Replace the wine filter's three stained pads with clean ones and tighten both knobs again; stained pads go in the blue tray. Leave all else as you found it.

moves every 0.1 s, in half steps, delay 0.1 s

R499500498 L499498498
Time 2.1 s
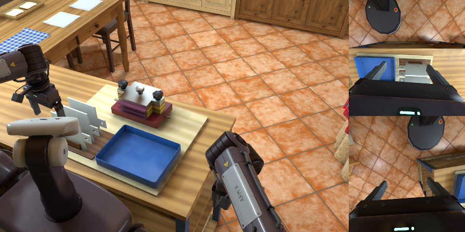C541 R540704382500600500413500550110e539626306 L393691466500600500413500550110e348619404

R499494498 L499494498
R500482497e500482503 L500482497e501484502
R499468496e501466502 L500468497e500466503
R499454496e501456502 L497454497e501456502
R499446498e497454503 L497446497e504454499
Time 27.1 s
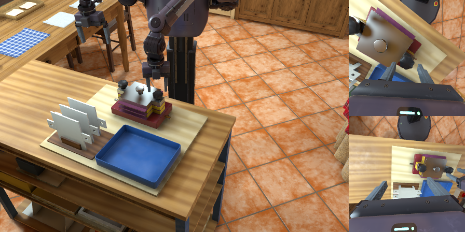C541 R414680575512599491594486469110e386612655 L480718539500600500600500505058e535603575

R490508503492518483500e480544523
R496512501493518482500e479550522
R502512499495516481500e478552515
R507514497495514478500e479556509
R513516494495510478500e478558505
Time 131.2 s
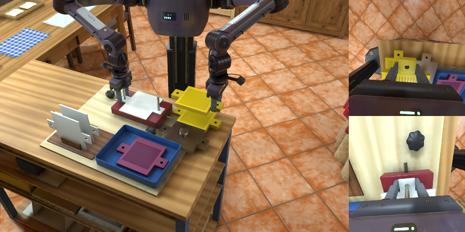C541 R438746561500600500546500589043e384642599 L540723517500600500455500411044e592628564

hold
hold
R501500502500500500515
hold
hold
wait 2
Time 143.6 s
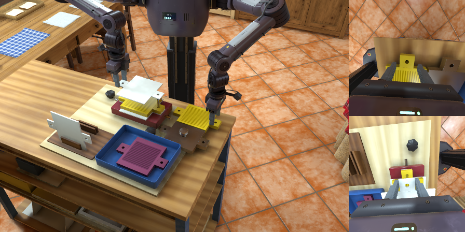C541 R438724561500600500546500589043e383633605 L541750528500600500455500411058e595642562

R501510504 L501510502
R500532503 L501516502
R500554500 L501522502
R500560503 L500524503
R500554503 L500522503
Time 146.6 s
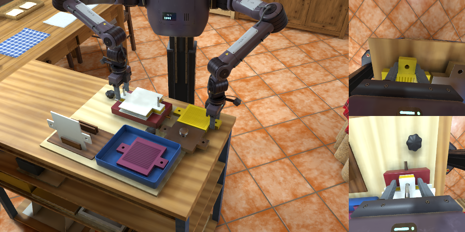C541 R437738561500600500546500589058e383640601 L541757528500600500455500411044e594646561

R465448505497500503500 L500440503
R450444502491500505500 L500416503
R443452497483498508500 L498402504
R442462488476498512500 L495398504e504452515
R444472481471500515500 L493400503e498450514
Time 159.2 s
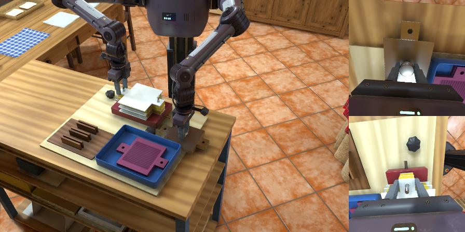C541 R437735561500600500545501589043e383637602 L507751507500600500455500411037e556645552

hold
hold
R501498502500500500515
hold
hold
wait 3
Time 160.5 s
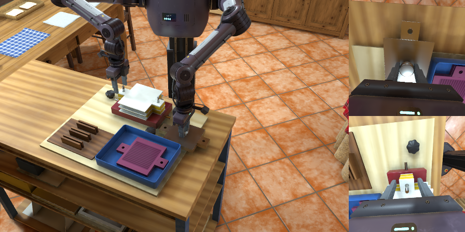C541 R433730564500600500545500589058e380637609 L507746507500600501454501411037e557642553

R451478554500476500500 L499388506
R459488545500456500500 L499384506e504440515
R474496528500434500500 L497392505e498442517
R485500517501416502500 L487410516e494456515
R493502511501404502500 L470430529e486468511
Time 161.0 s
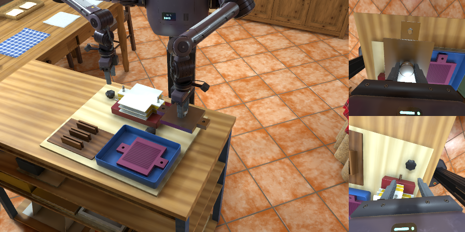C541 R424728574501600499506500600058e374641624 L506721508500600500455500411037e559629556

R496502508501400502500 L451456547e479480509
R496502508500398500500 L433474564e468490505
R496504508500398500500 L425488576e460496504
R496504508498398501500 L422492575e454500503
R498502507500396500500 L424492574e450504504
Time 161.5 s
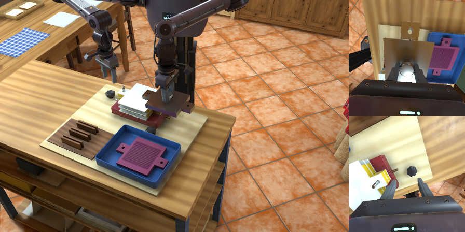C541 R422729576500600500416500554058e373642627 L487714525501600500455500411037e551624558

R498502507500398500500 L424492574e445502508
R498502507500398500500 L425494576e437490517
R499502508500398500500 L426494574e433488523
R496502508500398500500 L434496565e439498520
R496502508500398500500 L446502554e450510514
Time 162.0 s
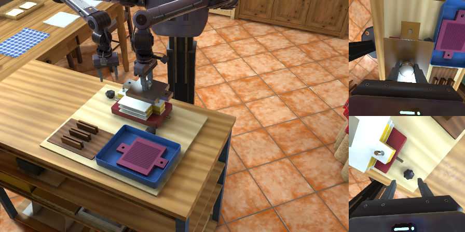C541 R421730577500600500408500460058e373643629 L465714544501600500455500411037e535623562

R498502507500398500500 L463506537e463512509
R499504506500398500500 L485504520e478508505
R499504506500398500500 L496498508e490504503
R499502508500398500500 Le493502503
R499508508500404500500 L503492503
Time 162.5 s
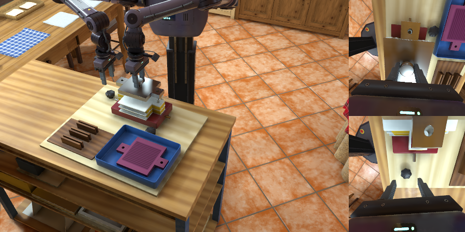C541 R420731578500600500482500402058e373645631 L460717549500600501455501411037e531625563

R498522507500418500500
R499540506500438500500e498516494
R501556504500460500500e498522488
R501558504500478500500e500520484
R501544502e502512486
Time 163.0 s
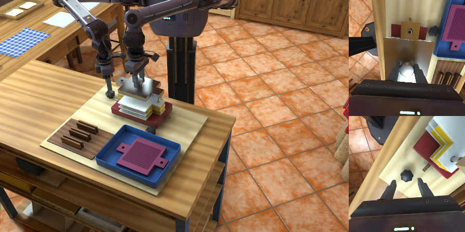C541 R419742579500600500531500405058e372648630 L460717549500600500455501411037e530625563

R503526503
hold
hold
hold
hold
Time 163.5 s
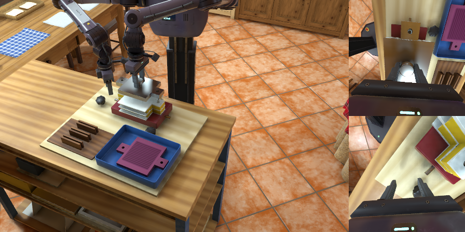C541 R419747579500600500533500406058e372650629 L460717549500600500455501411037e531625563

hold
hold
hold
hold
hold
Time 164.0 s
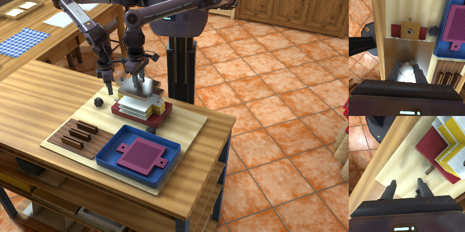C541 R419747579500600500533500406058e372650629 L460717549500600500455501411037e530625563

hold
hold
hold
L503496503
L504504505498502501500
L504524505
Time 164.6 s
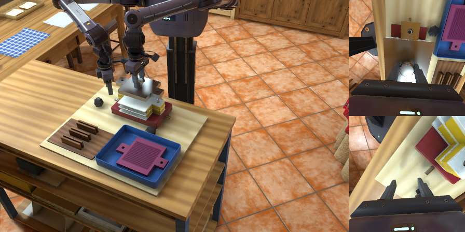C541 R419747579500600500533500406058e372650629 L460718549500600500454500411037e531626563

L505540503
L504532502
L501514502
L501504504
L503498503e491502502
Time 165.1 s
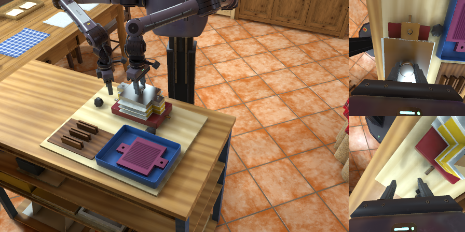C541 R419747579500600500533500406058e372650629 L460726549500600500454500411037e529630561

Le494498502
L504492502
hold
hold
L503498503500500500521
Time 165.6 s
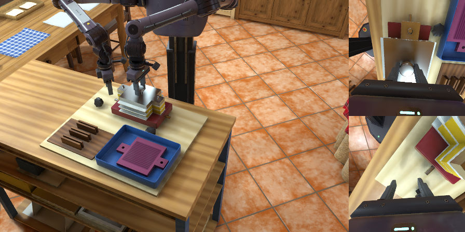C541 R419747579500600500533500406058e372650628 L460727550500600500454500411037e529630561

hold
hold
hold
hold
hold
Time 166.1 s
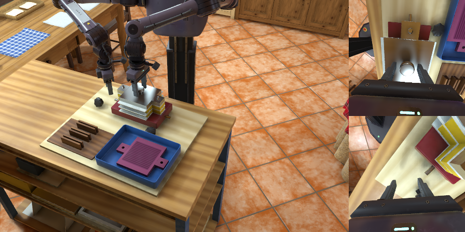C541 R419747579500600500533500406058e372650628 L460727550500600500454500411058e529630561

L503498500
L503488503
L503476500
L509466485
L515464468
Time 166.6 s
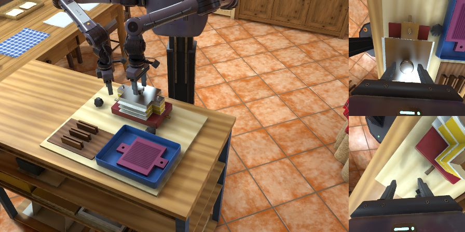C541 R419747579500600500533500406058e372650628 L460723548500600500454500411058e530628562

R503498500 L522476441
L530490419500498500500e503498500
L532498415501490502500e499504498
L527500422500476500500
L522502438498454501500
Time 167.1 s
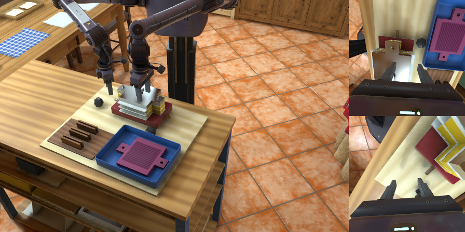C541 R419747579500600500533500406058e373650628 L467720528500600501462501407058e531628561

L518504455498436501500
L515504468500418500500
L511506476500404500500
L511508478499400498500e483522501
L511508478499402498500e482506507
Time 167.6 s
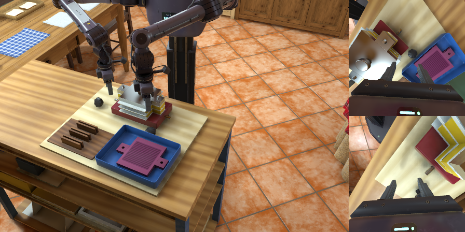C541 R419747579500600500533500406058e372650628 L470722518500600500540500408058e531635559

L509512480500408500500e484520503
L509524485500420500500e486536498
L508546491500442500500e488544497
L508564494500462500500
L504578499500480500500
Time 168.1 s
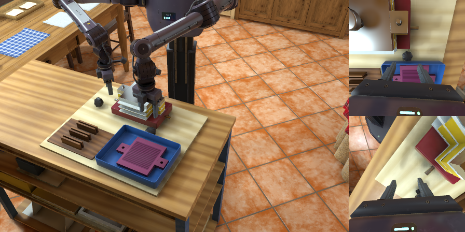C541 R419747579500600500533500406058e372650628 L472730513500600501586500449058e529641559

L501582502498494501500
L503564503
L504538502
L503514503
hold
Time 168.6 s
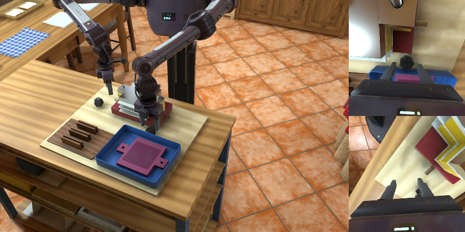C541 R419747579500600500533500406058e372650628 L472747513500600500589500454058e526653559

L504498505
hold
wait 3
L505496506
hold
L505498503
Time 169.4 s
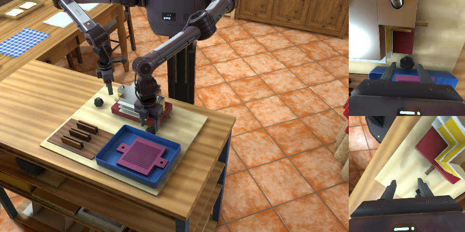C541 R419747579500600500533500406058e372650628 L472747513500600500589500454058e527653559

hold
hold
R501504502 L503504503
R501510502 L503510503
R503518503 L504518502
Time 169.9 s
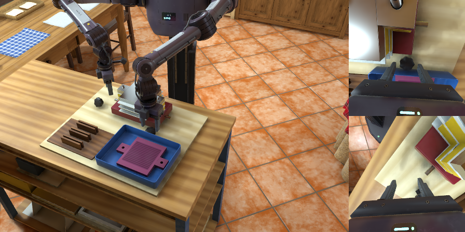C541 R419748579500600500533500406058e372650628 L472748513500600500589500454058e526654559

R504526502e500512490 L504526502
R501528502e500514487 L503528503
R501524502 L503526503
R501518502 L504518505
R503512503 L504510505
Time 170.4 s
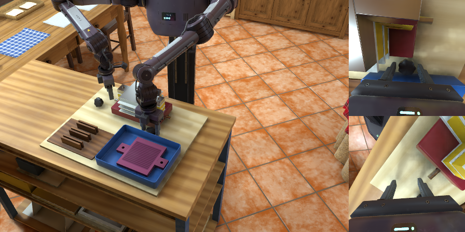C541 R419755579500600500533500406058e373652626 L472755513500600500589500454058e524658560

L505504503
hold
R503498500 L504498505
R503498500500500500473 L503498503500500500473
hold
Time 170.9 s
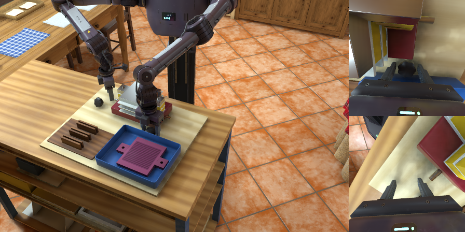C541 R419756579500600500533500406058e373652625 L472756513500600500589500454058e523660561

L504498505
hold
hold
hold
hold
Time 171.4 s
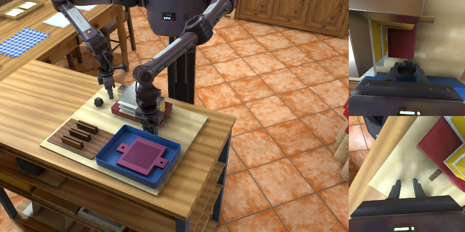C541 R419756579500600500533500406031e373652625 L472756513500600500589500454042e523660561

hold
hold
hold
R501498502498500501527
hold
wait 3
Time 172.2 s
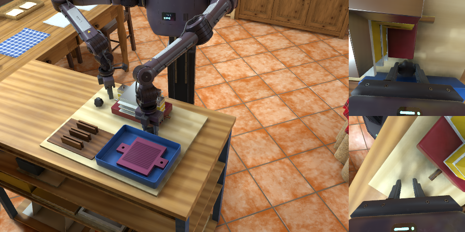C541 R419756579500600500533500406035e373652625 L472756513500600500589500454042e523660561

hold
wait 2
R503496503
R503492503
R501486502
R501478502
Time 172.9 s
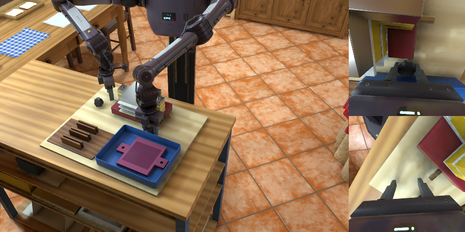C541 R419755579500600500533500406058e373652626 L472756513500600500589500454042e523660561

R501472502
R503468500
R504470502
R503478503
R501488502
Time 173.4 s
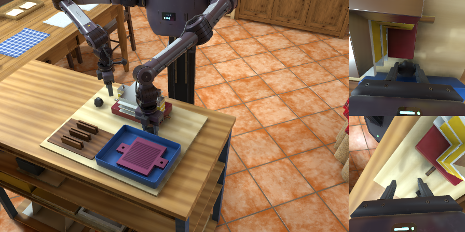C541 R419748579500600499533499406058e372651629 L472756513500600500589500454042e523660561

hold
hold
hold
R503504503
R503510503
